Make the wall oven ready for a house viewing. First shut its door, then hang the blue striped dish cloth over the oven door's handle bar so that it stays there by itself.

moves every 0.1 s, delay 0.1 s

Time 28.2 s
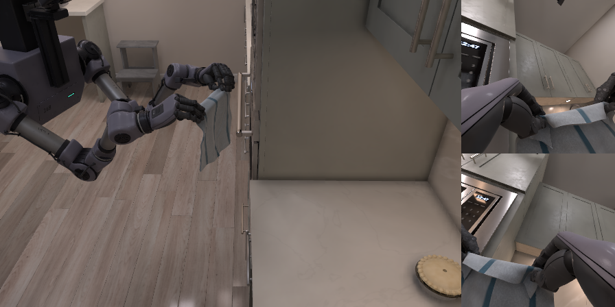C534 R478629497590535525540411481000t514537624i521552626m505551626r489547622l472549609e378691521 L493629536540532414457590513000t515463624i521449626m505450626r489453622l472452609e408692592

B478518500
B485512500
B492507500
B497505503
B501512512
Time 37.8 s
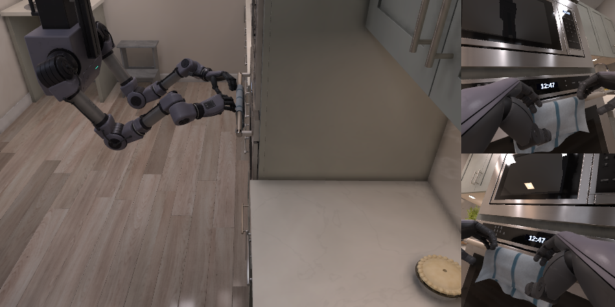C534 R494688615548563561574433510046t515515624i523577625m505576625r487577622l466577610e382710595 L495688656539558429427567514047t515485625i523422625m505424625r487423622l466425610e386710689

Li500501500l499495499
Ll499495499
R499499499 L500499501l499495499
R496498497 L497498503l499495500
R490497494 L491497507
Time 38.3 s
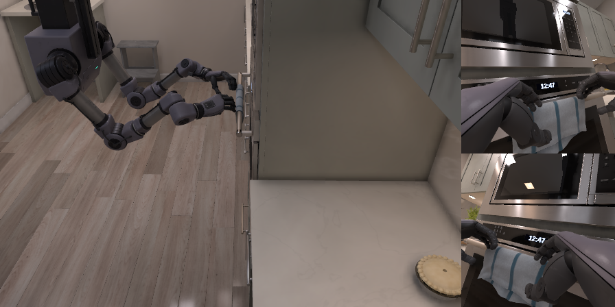C534 R494688615548563561574433510046t515516624i523577625m505578625r487577622l466578609e382710595 L495687657540558429427567513046t515484625i523423625m505423625r487423622l466423609e385711689

R483496490 L484497511500500500500
R477495486 L478495515l500502500
R473493483499500501500 L474493519502500501500l501503500
R471490480497501503500 L472490522504499503500
R468487477495501506500 L469487524506498506500
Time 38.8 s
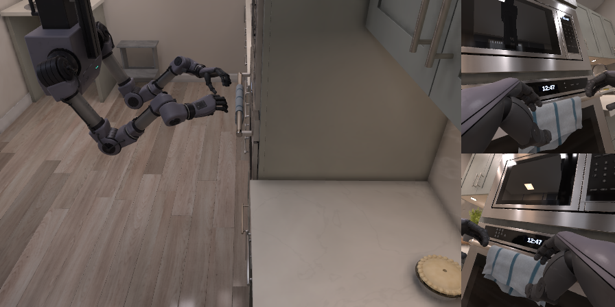C534 R484685609548563561574434510046t515516624i523577625m505578625r486577622l466578609e376713590 L486685663540559429427566514046t515484625i523423625m505423625r487423622l465420609e379714696

R466486476493501507500 L468486525507498507500
R467486476492502508500 L468486525508498507500
R472489480493502507500 L473488522507499507500
R481492486495501505500 L482491516505499505500
R490495492497500503500 L490495509503500503500
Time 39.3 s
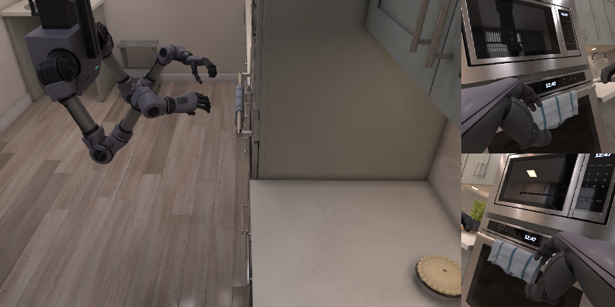C534 R467679596542575551582445514046t515516624i523577625m505578625r486577622l466578609e371715575 L469678677534572439419555519046t515484625i523423625m505423625r487423622l465421609e374714713

hold
R500499499500500501500
R500500500
hold
hold
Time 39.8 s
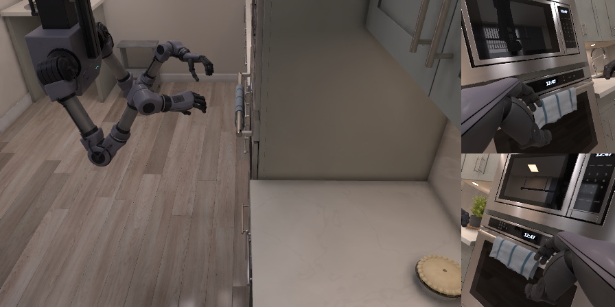C534 R465678595540577549583447515046t515516624i523577625m505578625r486577622l466578609e372714573 L467678678533573441418553520046t515484625i523423625m505423625r487423622l465421609e374714715

hold
hold
hold
hold
hold
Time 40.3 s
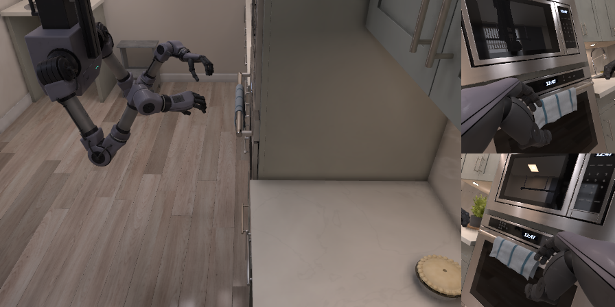C534 R465678595540577549583447515046t515516624i523577625m505578625r486577622l466578609e372714573 L467678678533573441418553520046t515484625i523423625m505423625r487423622l465421609e374714715

hold
hold
hold
hold
hold
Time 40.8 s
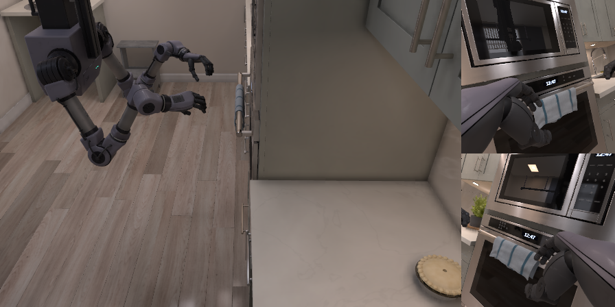C534 R465678595540577549583447515046t515516624i523577625m505578625r486577622l466578609e372714573 L467678678533573441418553520046t515484625i523423625m505423625r487423622l465421609e374714715

hold
hold
hold
hold
hold
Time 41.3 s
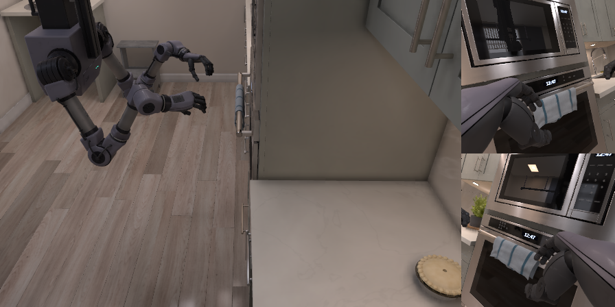C534 R465678595540577549583447515046t515516624i523577625m505578625r486577622l466578609e372714573 L467678678533573441418553520046t515484625i523423625m505423625r487423622l465421609e374714715

hold
hold
hold
hold
hold
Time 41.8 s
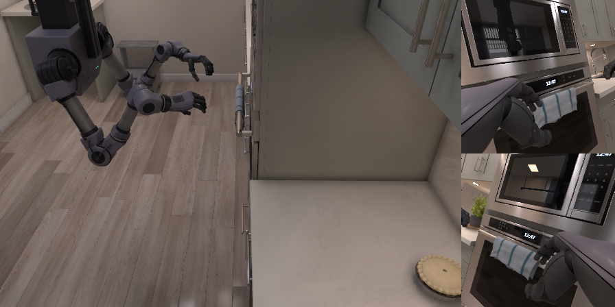C534 R465678595540577549583447515046t515516624i523577625m505578625r486577622l466578609e372714573 L467678678533573441418553520046t515484625i523423625m505423625r487423622l465421609e374714715

done
